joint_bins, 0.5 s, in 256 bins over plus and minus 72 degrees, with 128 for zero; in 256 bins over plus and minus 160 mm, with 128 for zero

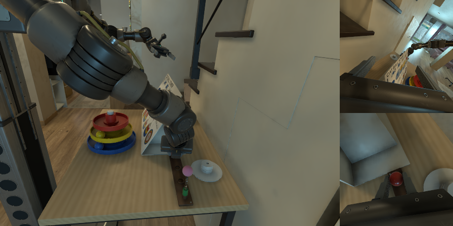R joints 52 24 -90 52 -36 14 -148, 562 -151 32, 10 58 -81, 98 -17 0, 34. L joints 31 55 -23 83 -60 37 -132, 553 331 362, 33 -92 -23, -89 -38 24, 110. Torso joints 901. Camera 440 -721 459, 14 91 -40, 99 -13 6

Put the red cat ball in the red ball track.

124 152 135 181 126 99 146 0 128 128 128 128 128 128 128 255 128
